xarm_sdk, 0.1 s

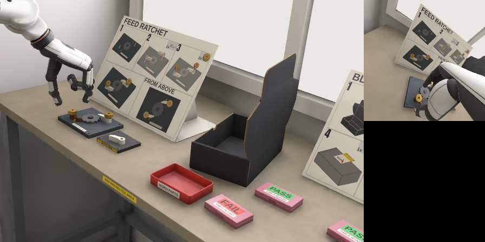R 701 15 77, 1 0 -100, 93 -36 1, 37, tips 22 26 177, 22 107 178, 9 62 106, -14 57 94, -30 56 85. Camera -79 -1116 625, 68 61 -41, 69 -72 7
arm.set_servo_cartesian([701.4, 15.1, 77.1, 179.4, -0.1, 68.9])
arm.set_gripper_position(229)
arm.move_thumb(21.6, 26.2, 176.5)
arm.move_index(21.5, 106.7, 178.3)
arm.move_middle(8.7, 61.8, 105.7)
arm.move_ring(-14.1, 57.3, 93.9)
arm.move_little(-29.8, 55.7, 84.7)

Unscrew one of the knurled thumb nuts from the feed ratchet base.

arm.set_servo_cartesian([699.1, 11.7, 63.0, 179.5, 0.0, 68.5])
arm.set_gripper_position(181)
arm.move_thumb(21.6, 30.6, 176.5)
arm.move_index(21.5, 100.8, 178.3)
arm.move_middle(8.6, 61.8, 105.9)
arm.move_ring(-14.2, 57.4, 94.1)
arm.move_little(-29.4, 55.7, 84.7)
